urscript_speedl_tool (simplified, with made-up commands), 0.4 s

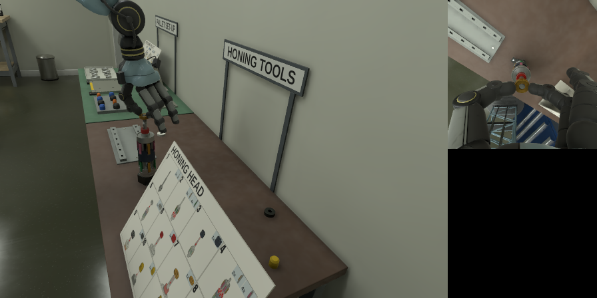R -218 335 789, 9 99 9, 87 -3 -49, 22, tips 0 -24 158, 30 95 176, 0 21 160, -30 96 176. Camera 580, 4 48 88, 100 -9 0

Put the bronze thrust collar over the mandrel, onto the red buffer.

speedl(in_tool([-0.010, -0.003, 0.068, 0.00, 0.00, 0.00]), a=5)
rq_move(243)
set_thumb([0.000, 0.000, 0.000])
set_index([0.000, 0.000, 0.000])
set_middle([0.000, 0.000, 0.000])
set_ring([0.000, 0.000, 0.000])
